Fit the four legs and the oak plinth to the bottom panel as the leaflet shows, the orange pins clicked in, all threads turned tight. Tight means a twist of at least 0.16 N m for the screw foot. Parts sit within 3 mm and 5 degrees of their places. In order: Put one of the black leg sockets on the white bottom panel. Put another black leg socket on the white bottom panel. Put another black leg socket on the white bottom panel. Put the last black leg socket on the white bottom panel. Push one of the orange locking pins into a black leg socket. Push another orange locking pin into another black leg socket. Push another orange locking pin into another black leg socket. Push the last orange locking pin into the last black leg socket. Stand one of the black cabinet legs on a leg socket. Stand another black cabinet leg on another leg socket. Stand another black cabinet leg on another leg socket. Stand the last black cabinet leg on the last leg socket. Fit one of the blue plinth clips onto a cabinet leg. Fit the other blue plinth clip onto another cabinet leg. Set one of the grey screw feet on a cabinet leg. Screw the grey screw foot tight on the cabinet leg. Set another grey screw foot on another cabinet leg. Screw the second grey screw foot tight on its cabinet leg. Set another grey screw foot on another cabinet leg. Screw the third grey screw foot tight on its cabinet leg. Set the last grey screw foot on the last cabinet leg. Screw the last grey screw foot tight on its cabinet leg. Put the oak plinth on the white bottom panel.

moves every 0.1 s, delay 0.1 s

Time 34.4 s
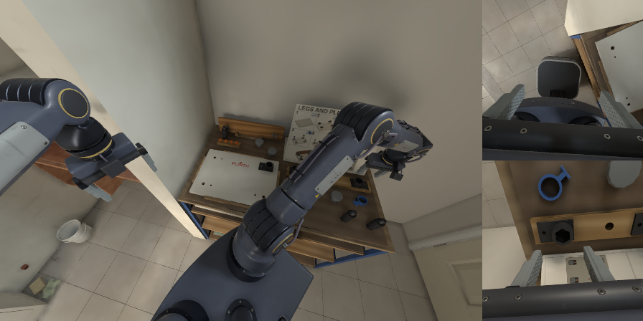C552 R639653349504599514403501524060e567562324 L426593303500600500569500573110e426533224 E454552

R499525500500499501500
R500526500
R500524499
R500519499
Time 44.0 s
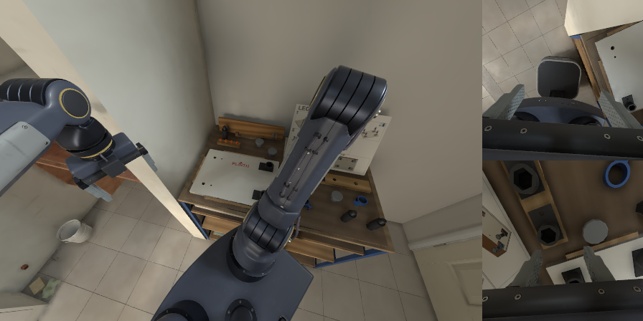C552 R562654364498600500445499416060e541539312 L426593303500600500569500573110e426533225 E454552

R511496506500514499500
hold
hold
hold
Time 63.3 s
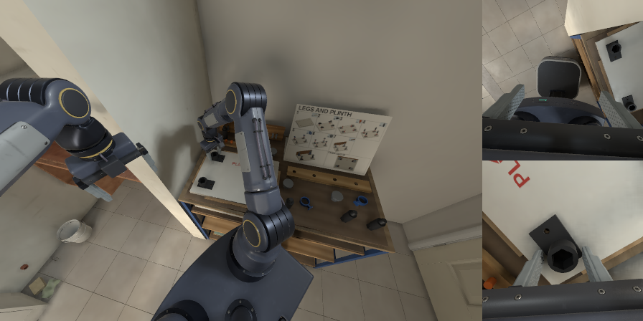C552 R461670390501600499430500428056e501560346 L426593303500600500569500573110e426533224 E454552

R512479523500496500500
R517481535500494500500
R520482542501493500500
R521483543501493500500
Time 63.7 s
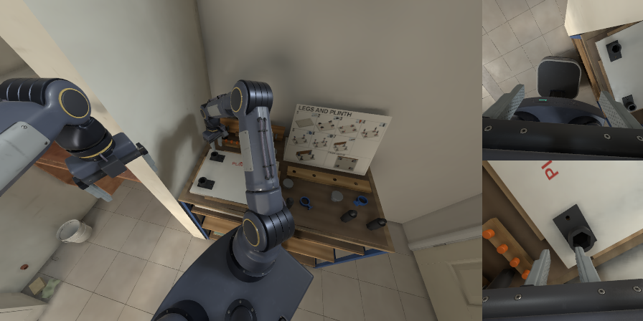C552 R466661400501600499435500424030e504560347 L426593303500600500569500573110e426533224 E454552

R519483540500493501500
R515486531500494501500
R510491520501496500500
R504494509
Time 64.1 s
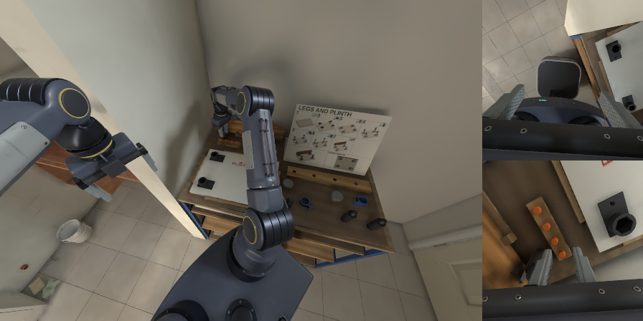C552 R474654417500600499443499418030e507567352 L426593303500600500569500573110e426533224 E454552

hold
R500499499
hold
R501500499
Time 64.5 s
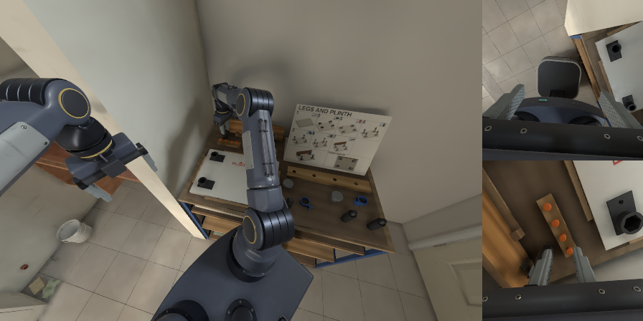C552 R475653420500600500444500417030e507568353 L426593303500600500569500573110e426533224 E454552

R500507499
R500516499
R500525498
R500529498500499500500
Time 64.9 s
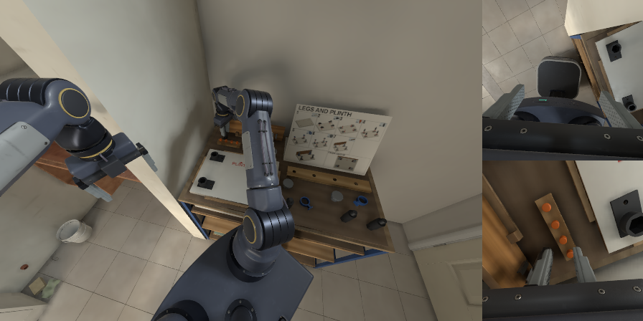C552 R475658420500600500444500417030e507570354 L426593303500600500569500573110e426533224 E454552

R500526499
R500520499
R500516499
R500514498
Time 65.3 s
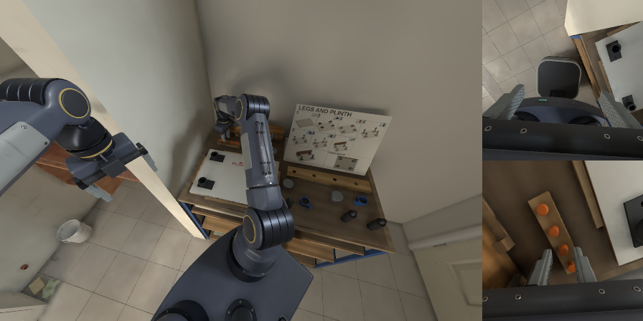C552 R475670420500600500445500417030e506575356 L426593303500600500569500573110e426533224 E454552

R500507498
hold
hold
R500499499501500500470
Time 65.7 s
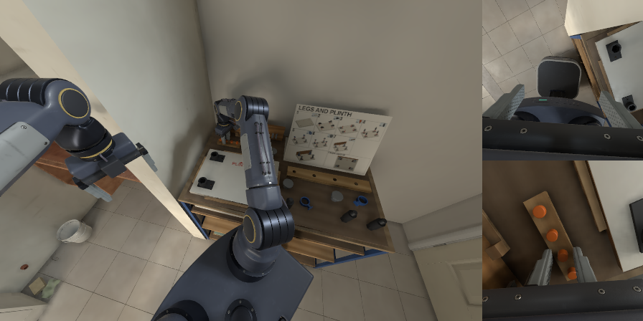C552 R475673420500600500445500417030e505577357 L426593303500600500569500573110e426533224 E454552

R500499499
R500498499500500500500
hold
hold
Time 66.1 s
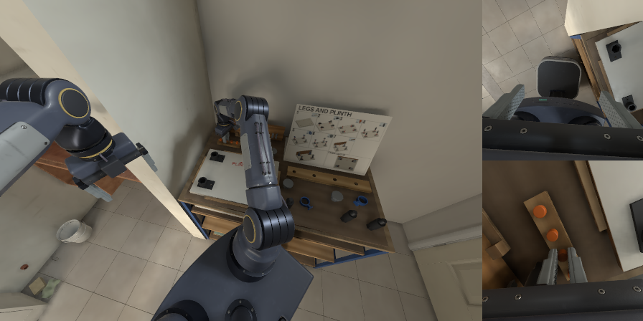C552 R475672420500600500445500417014e505577357 L426593303500600500569500573110e426533224 E454552

hold
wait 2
R500489498
R500480497
R500477490500496500500
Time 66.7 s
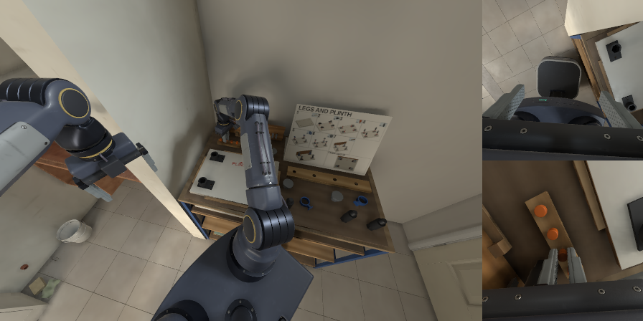C552 R475670420500600500445500417013e505576357 L426593303500600500569500573110e426533224 E454552

R499481480500490500500
R498489466500484500500
R498498457500480500500
R499501461500481500500
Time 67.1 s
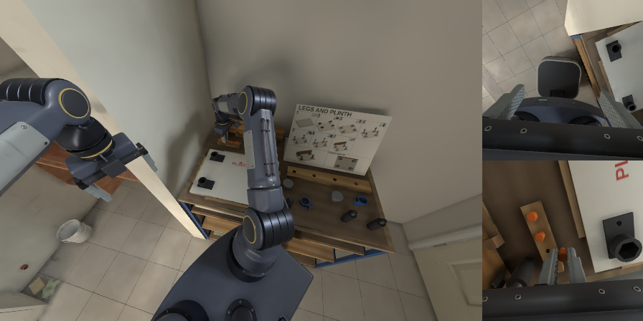C552 R475664409500600500460500408013e508567352 L426593303500600500569500573110e426533224 E454552

R499501472500487500500
R499501486499494500500
R499500495
hold
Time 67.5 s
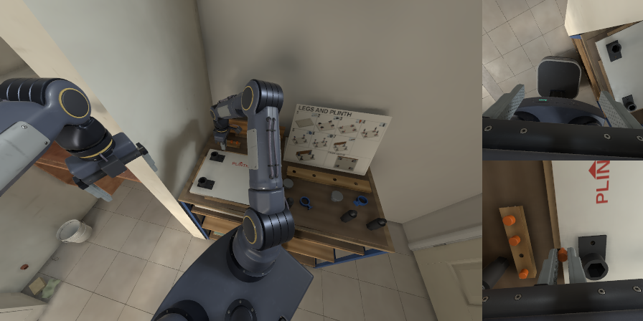C552 R474665400500600500476500403013e511560348 L426593303500600500569500573110e426533224 E454552

hold
R498499490
R496499481501500499500
R495498475
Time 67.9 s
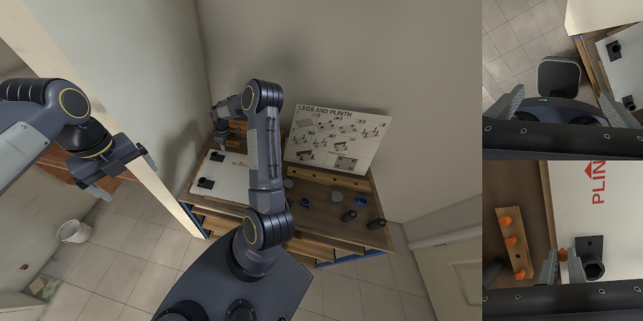C552 R473665397500600500476500403013e511560347 L426593303500600500569500573110e426533224 E454552

R495499474
R495502479
R497505486
R498507493
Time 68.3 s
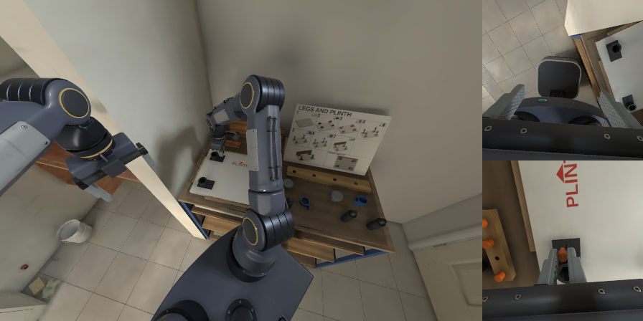C552 R471666388501600500476501403013e510556343 L426593303500600500569500573110e426533224 E454552

R500509497
R500510499
R500509499
hold
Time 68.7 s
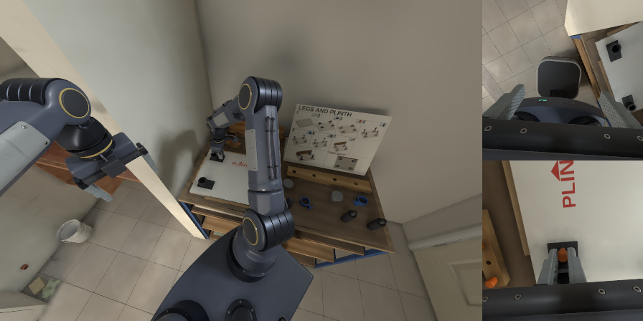C552 R471670387501600500476501403013e509557345 L426593303500600500569500573110e426533224 E454552

hold
R501501498
hold
R501501498
R500504498
R500507498
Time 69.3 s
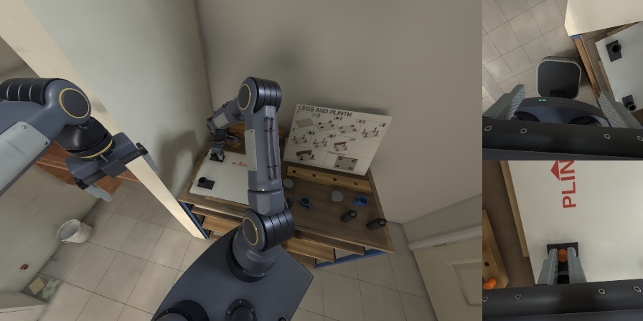C552 R471671387501600501476501403013e509558345 L426593303500600500569500573110e426533224 E454552

R500510498
R501512498
hold
R501508498
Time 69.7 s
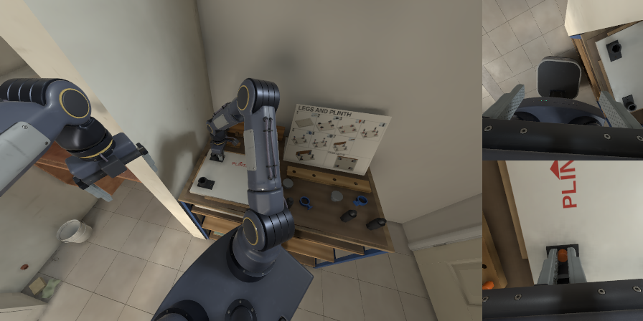C552 R471672388501600501476501403013e508559346 L426593303500600500569500573110e426533225 E454552

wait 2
R501502498
R501497498
R501496498
hold
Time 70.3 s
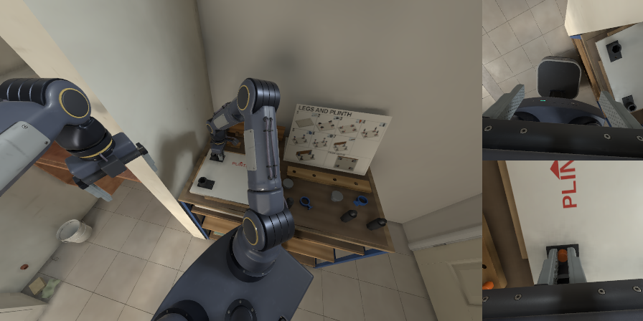C552 R471672387501600500476501403013e508558346 L426593303500600500569500573110e426533224 E454552

hold
hold
R500496498500500499517
hold
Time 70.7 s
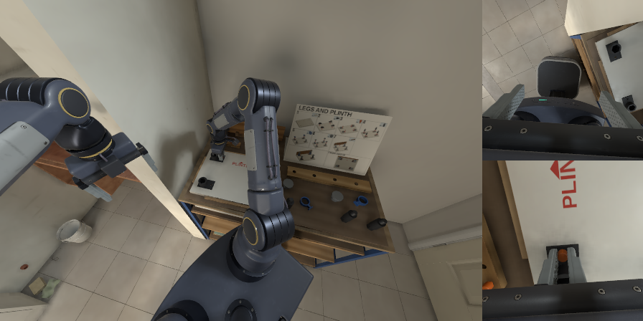C552 R471672387501600500476501403013e509558345 L426593303500600500569500573110e426533224 E454552

hold
hold
hold
hold
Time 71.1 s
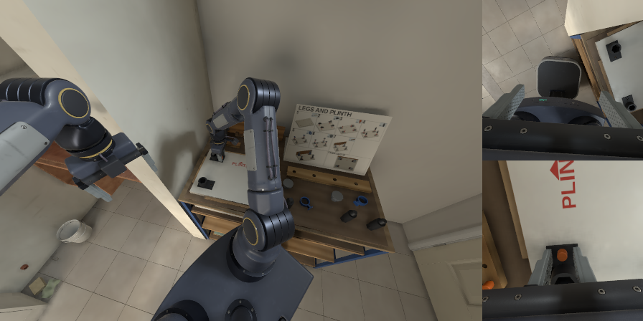C552 R471672387501600500476501403030e508558345 L426593303500600500569500573110e426533224 E454552

hold
hold
R501490500
R502481504
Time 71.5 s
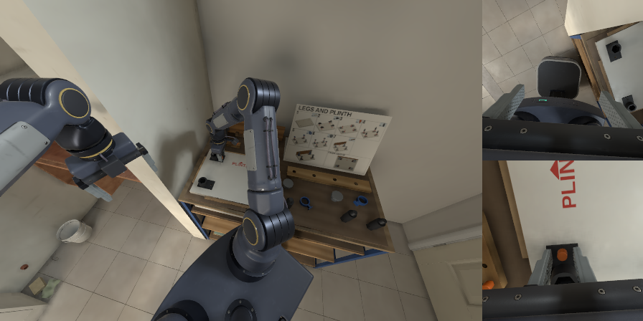C552 R471670387501600500476501403030e509557345 L426593303500600500569500573110e426533224 E454552

R507478515
R512480527e511504505
R515481536
R517481541500499501500
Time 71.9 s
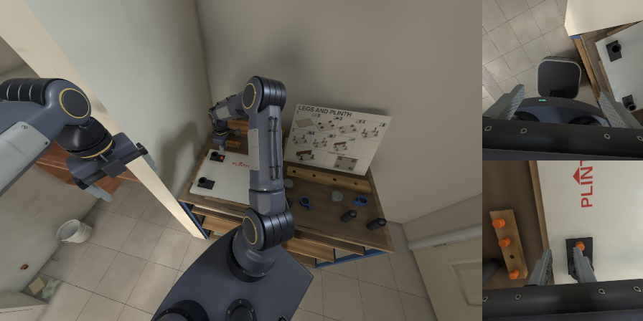C552 R475662396501600500476501403030e512557345 L426593303500600500569500573110e426533224 E454552

R516481541
R516481538
R512485529
R508490519
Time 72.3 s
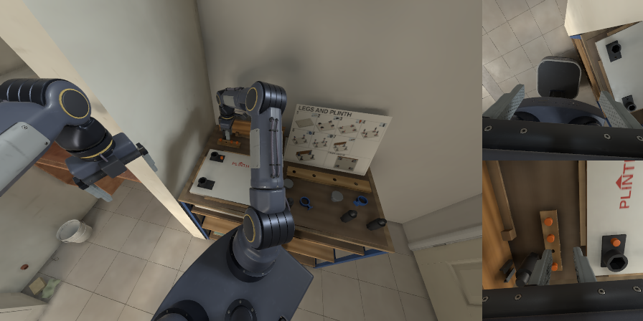C552 R482655414500600500477500403030e514563349 L426593303500600500569500573110e426533224 E454552

R504494509
hold
hold
hold
R500508499
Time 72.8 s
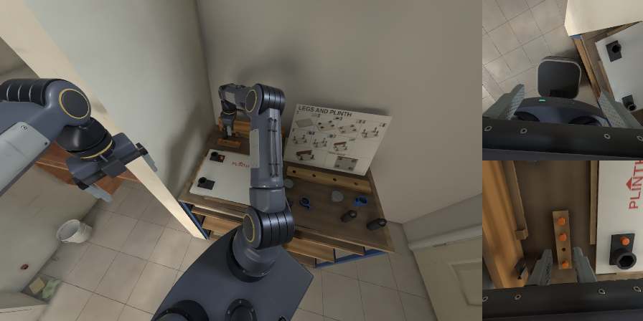C552 R483653418500600500477500403030e514565351 L426593303500600500569500573110e426533224 E454552

R500518499500501500500
R501526499
R501530499
R500526498
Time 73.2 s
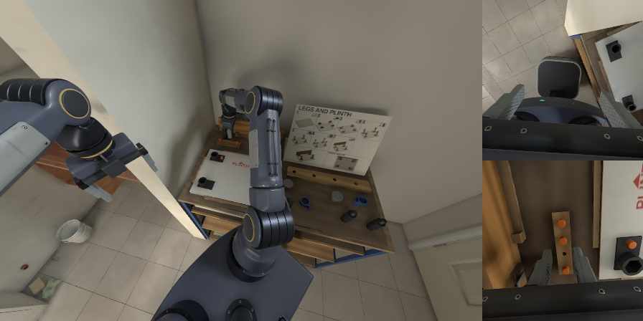C552 R483660418500600500476500403030e513568353 L426593303500600500569500573110e426533224 E454552

R500521498
R500516499
R500514499
R500507499
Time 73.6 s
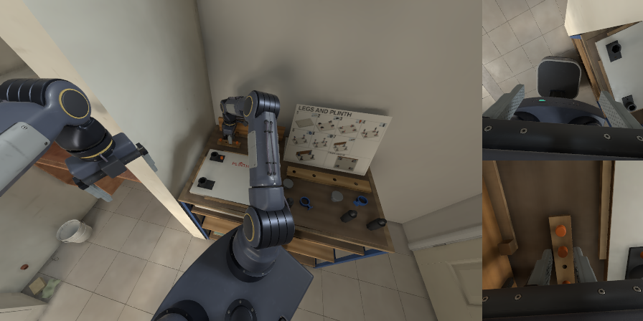C552 R483671418500600500476500403030e512573356 L426593303500600500569500573110e426533224 E454552

hold
hold
R500498498501500500470
hold
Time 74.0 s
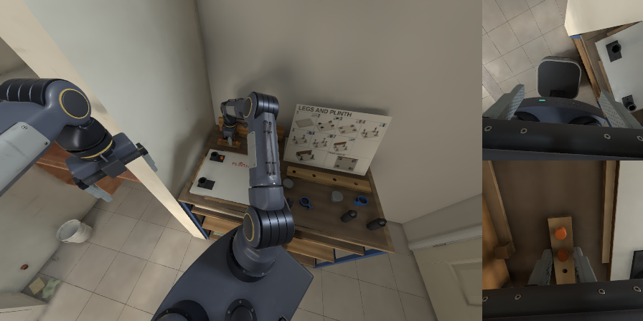C552 R483673418500600500476500403030e512574357 L426593303500600500569500573110e426533224 E454552

hold
R500499499
hold
hold
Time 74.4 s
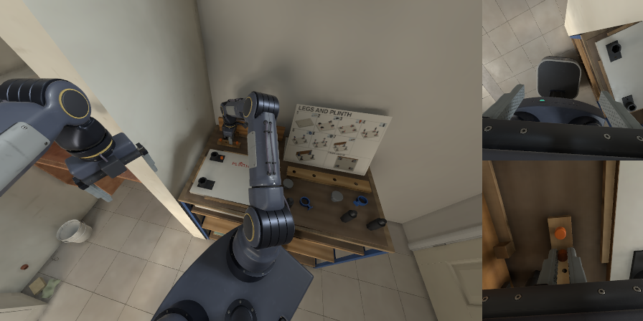C552 R483673418500600501476501403013e512574356 L426593303500600500569500573110e426533224 E454552

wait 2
R500488498
R500478496
R496475488
R492481476
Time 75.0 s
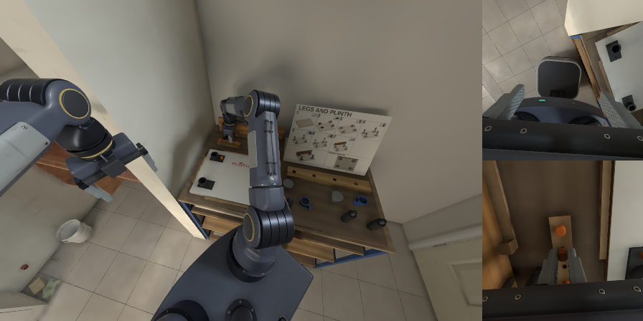C552 R483668417500600501476501403013e513571355 L426593303500600500569500573110e426533224 E454552

R488488461
R484495449
R482498442
R482499442499500500500
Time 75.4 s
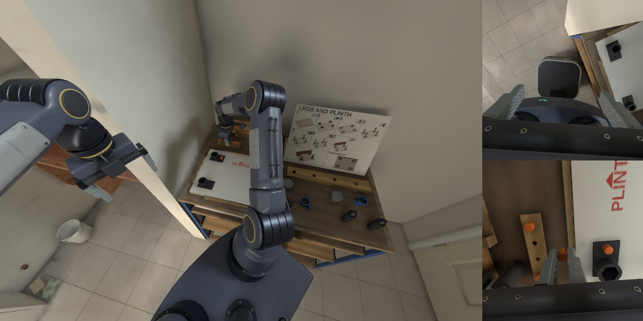C552 R478663402500600501476501403013e513560347 L426593303500600500569500573110e426533224 E454552

R482500443
R482501443
R482502445
R482503447
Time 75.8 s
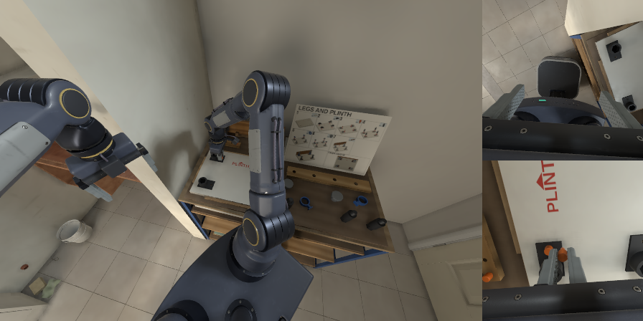C552 R470664378500600501476501403013e511551338 L426593303500600500569500573110e426533224 E454552

R486503457
R491502471
R496501485
R499500495
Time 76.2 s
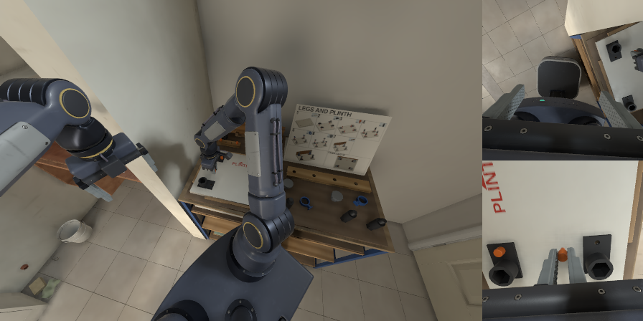C552 R464665360500600501476501403013e508547333 L426593303500600500569500573110e426533225 E454552

hold
hold
R498499490
R496499481
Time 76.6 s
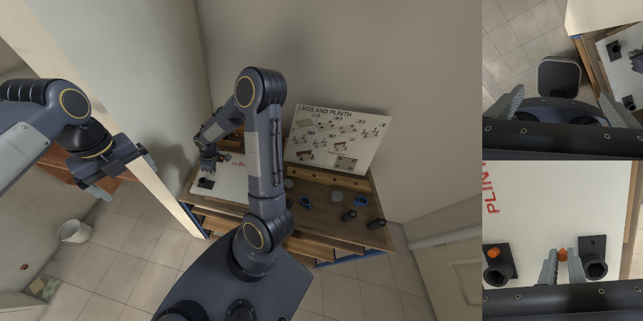C552 R464665358500600500476500403013e508547333 L426593303500600500569500573110e426533224 E454552

R495499476
R494500475
R496503480499500499500
R498505487
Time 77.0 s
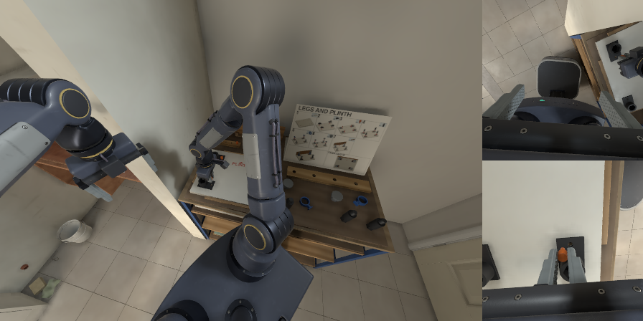C552 R461666349501600500476501403013e506545330 L426593303500600500569500573110e426533225 E454552

R499508493
R500509497
R500509499
R500508499
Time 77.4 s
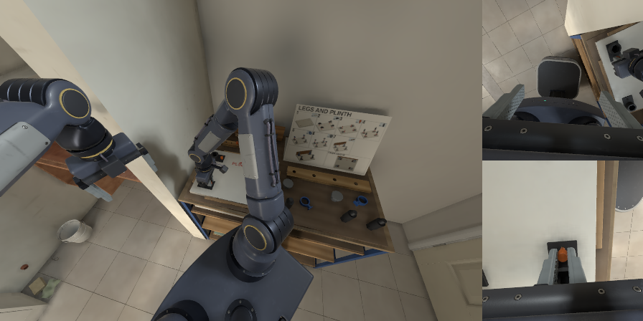C552 R461669346501600499476500403013e503546331 L426593303500600500569500573110e426533224 E454552

R500505499
R500503499
hold
hold
R500504499
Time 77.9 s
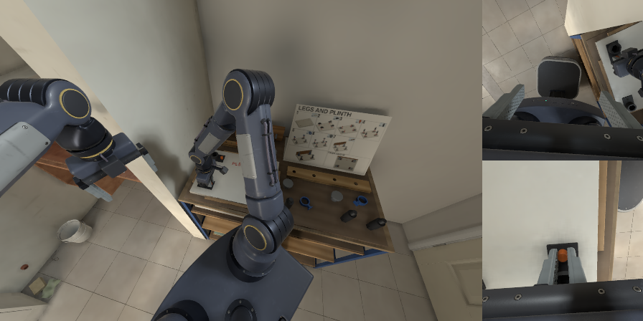C552 R461671346502600500476500403013e501547332 L426593303500600500569500573110e426533225 E454552

R500508499
R500510499
R500512499
Re497506506
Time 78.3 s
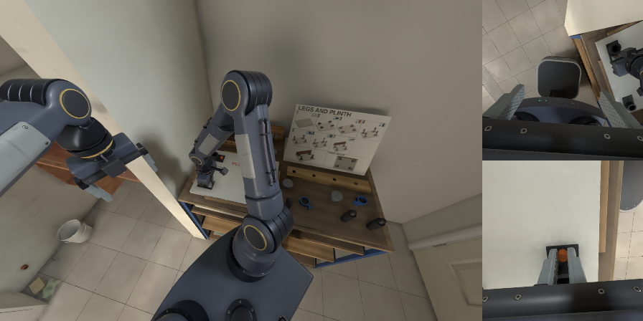C552 R461673347502600500476500403013e500548333 L426593303500600500569500573110e426533225 E454552

hold
hold
hold
R500502499
R500498499
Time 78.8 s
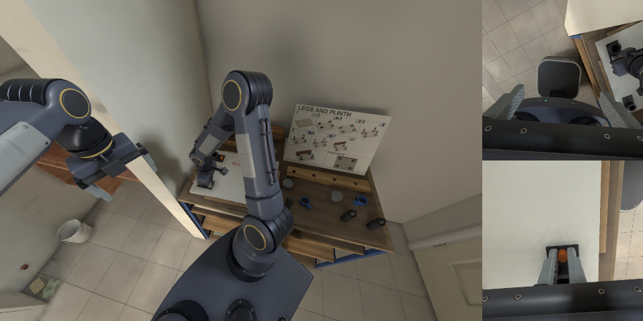C552 R461673347501600500476500403013e500548334 L426593303500600500569500573110e426533225 E454552

R500497499
hold
hold
hold
R500497499501500501517
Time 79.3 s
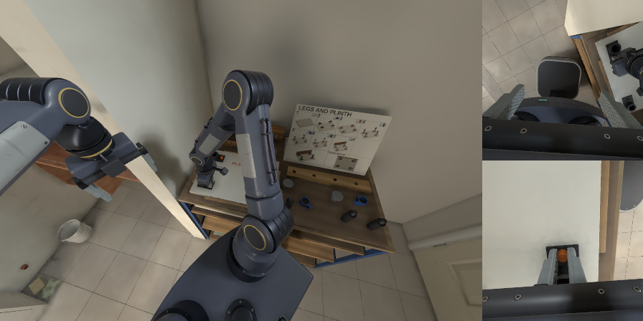C552 R461673346501600499476500403013e501548333 L426593303500600500569500573110e426533224 E454552

hold
R500497499500500500500
hold
hold
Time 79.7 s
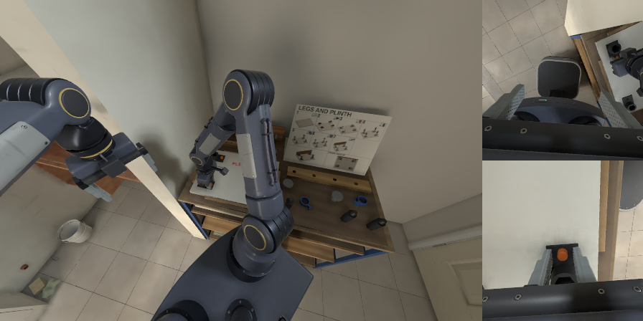C552 R461672346501600500476500403030e501548333 L426593303500600500569500573110e426533224 E454552

hold
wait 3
R501490501
R503481506
R509482520
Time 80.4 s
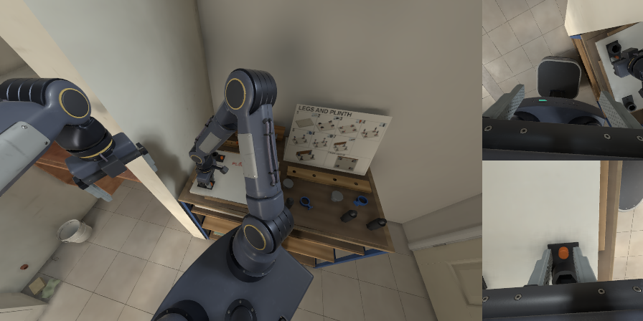C552 R461669347501600500476500403030e503547332 L426593303500600500569500573110e426533224 E454552

R516487534
R521490544
R522489549
R522489548
